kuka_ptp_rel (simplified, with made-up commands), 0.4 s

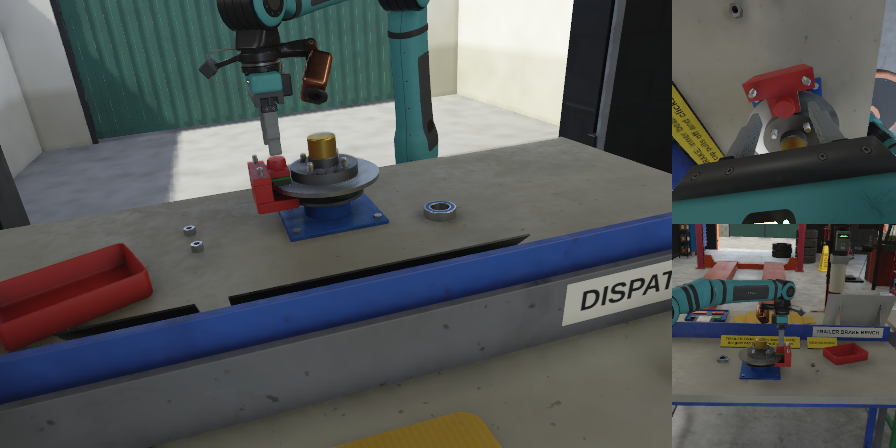R joints 60 1 95 0 84 -137, 369 -525 153, 0 0 -100, -98 21 0, 65. Camera 1168 -785 371, -82 38 -42, 45 89 -8

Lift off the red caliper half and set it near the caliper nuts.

PTP_REL {A1 -0.03, A2 0.20, A3 3.08, A4 0.00, A5 -3.29, A6 0.02}
